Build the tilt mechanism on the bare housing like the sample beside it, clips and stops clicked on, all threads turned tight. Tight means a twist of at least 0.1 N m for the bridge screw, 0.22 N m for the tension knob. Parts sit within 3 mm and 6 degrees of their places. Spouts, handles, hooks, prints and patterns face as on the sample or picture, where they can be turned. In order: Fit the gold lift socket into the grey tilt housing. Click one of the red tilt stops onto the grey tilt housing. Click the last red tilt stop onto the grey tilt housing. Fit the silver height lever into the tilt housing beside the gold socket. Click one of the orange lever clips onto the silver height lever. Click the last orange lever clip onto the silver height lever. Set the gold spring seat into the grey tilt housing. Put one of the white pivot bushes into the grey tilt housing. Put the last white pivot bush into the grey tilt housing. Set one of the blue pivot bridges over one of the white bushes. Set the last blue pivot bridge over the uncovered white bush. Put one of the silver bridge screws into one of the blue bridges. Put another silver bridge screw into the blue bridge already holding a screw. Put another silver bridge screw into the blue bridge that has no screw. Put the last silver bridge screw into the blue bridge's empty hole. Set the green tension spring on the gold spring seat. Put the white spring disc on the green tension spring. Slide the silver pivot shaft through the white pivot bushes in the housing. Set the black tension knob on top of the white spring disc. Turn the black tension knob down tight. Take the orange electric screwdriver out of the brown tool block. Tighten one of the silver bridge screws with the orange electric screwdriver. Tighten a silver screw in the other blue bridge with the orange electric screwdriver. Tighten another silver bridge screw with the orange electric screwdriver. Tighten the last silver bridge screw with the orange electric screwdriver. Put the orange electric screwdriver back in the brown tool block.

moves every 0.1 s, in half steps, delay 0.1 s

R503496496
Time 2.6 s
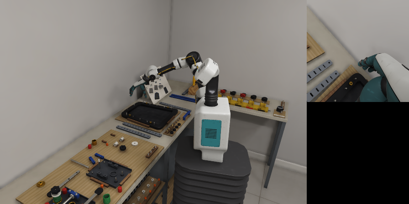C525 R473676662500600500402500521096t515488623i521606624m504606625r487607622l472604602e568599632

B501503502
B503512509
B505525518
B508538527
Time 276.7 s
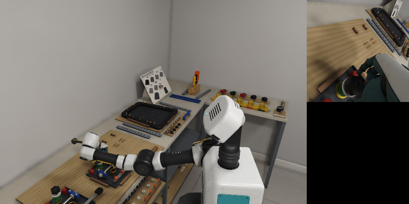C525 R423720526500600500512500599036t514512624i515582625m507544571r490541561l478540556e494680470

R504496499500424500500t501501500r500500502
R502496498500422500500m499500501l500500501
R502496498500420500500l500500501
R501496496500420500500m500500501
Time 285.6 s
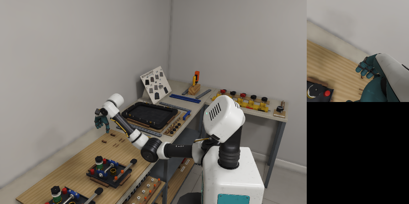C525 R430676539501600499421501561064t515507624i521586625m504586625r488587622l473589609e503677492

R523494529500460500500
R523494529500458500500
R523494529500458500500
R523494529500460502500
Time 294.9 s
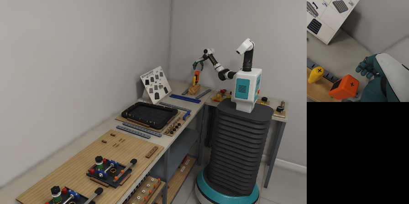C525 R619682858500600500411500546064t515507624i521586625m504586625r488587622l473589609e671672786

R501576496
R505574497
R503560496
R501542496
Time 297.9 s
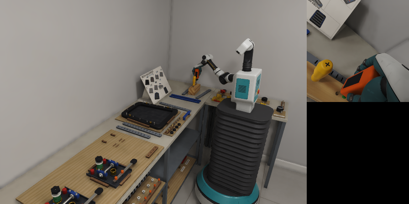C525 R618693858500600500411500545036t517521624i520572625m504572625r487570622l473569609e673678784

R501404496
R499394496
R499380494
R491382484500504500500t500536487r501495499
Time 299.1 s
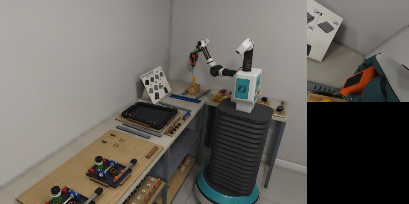C525 R602653843500600500430500571036t516521624i520572625m504572625r487571622l473569609e647660777

R434490432500538500500
R446492443502532500500
R465494461500522500500
R482494478500512498500
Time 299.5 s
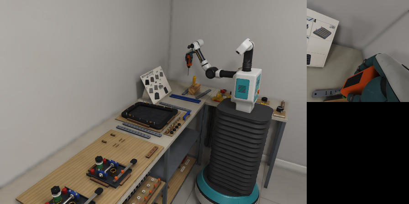C525 R590652831500600500448500586036t516521624i520572625m504572625r487571622l473569609e635660765

R494494491
hold
R501494496500500500500t499536487m500489497r501494498
hold
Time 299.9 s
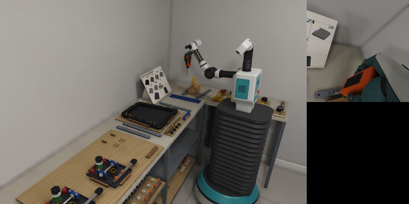C525 R586652828500600500455500589036t516521624i520572625m504572625r487571622l473569609e632660763

R501494494
B500502500
B499505501
B499510501
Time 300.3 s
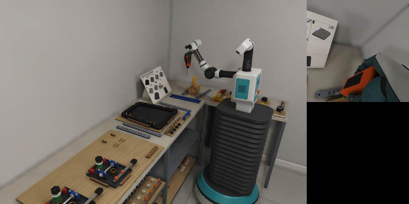C525 R586652827500600500455500589036t514521624i520572625m504572625r488572622l473569609e632660762

B499514502
B498519503
B497522504
B497526504
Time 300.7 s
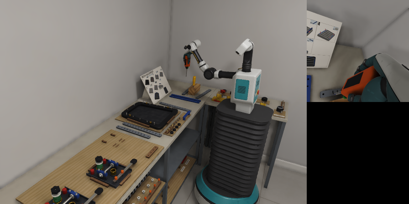C525 R582652822500600500455500589036t514521624i520572625m504572625r488572622l473569609e629660757

B497530504
B497534505
B496538505
B495541506
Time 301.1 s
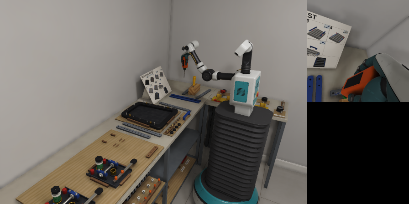C525 R575652810500600500454500589036t514521624i520572625m504572625r488572622l473569609e622660745

B495544507
B495548507
B495551507
B494554508
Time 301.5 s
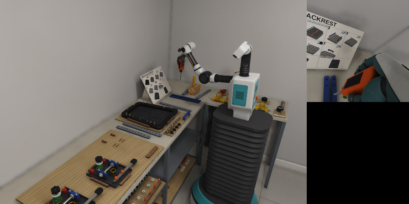C525 R564652791500600500452500588036t514521624i520572625m504572625r488572622l473569609e612660728

B493556509
B493558509
B493562509
R501494496 B493565509
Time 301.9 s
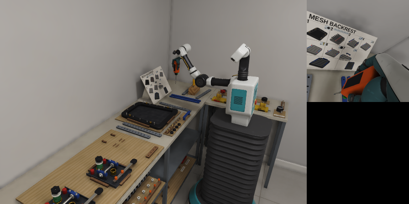C525 R550652767500600500450500586036t514521624i520572625m504572625r488572622l473569609e600660705

Rt502536487i500479495 B493567510
B492569510
B492570511
B492572511
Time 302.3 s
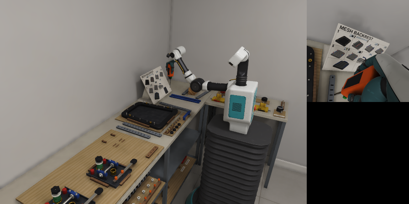C525 R535652738500600500447500585036t514521624i521572625m504572625r488572622l473569609e587660678

B492572511
B491574511
B491574511
B492574511
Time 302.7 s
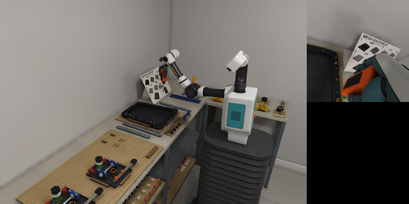C525 R519652706500600500445500583036t514521624i521572626m504572625r488572622l473569609e573660647

B492575511
B492575511
B491574511
B491576511
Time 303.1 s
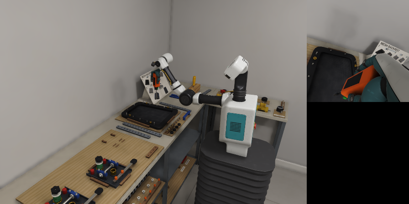C525 R503652672500600500442500581036t514521624i521572626m504572625r488572622l473569609e559660616

B492574511
B492573511
B492572511
B492572510
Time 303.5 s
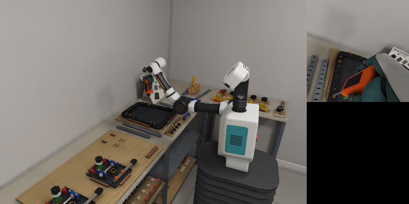C525 R489652638500600500439500579036t514521624i521572626m504572625r488572622l473569609e547660584

B492569510
B492567510
B492566510
B493565509
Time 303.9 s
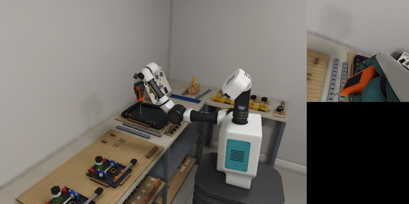C525 R477652606500600500437500578036t514521624i521572626m504572625r488572622l473569609e536660553

B493563509
B493559509
B494557509
B494553508
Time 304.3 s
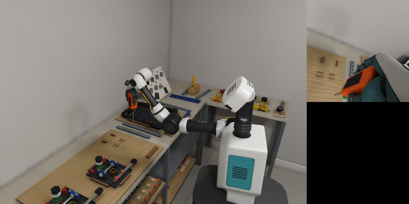C525 R467652576500600500435500576036t514521624i521572626m504572625r488572622l473569609e528660525

B494551507
B495547507
B496544507
B496541506
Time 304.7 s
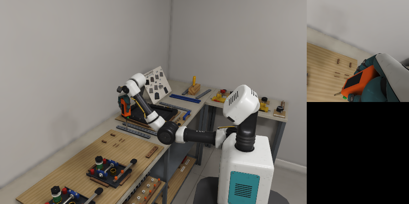C525 R460652555500600500433500575036t514521624i521572626m504572625r488572622l473569609e521660503

B496538505
B496534505
Rt503536487r500494499 B496530505
B497527504
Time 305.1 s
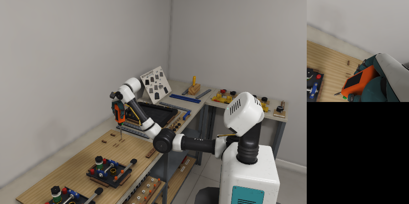C525 R453652534500600500432500573036t514521624i521572626m504572625r488572622l473569609e516660485

B498522503
B498518503
B498514502
B499511501
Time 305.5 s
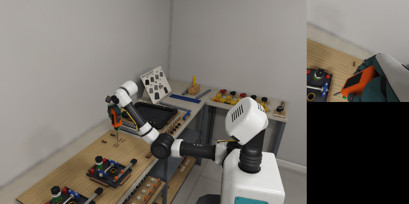C525 R450652523500600500431500573036t515521624i521572626m504572625r487571622l473569609e514660475

B500506501
hold
hold
hold
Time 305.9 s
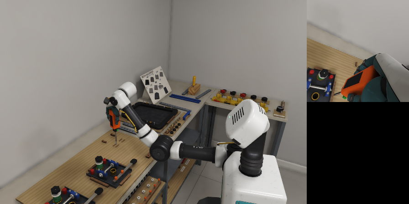C525 R449652520500600500431500572036t515521624i521572626m504572625r487571622l473569609e513660472

hold
hold
hold
hold
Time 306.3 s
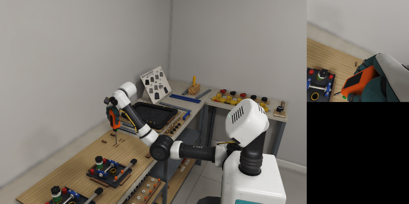C525 R450652520500600500431500572036t515521624i521572626m504572625r487571622l473569609e513660472

hold
R500506500
R499520504
R496546511500502500500
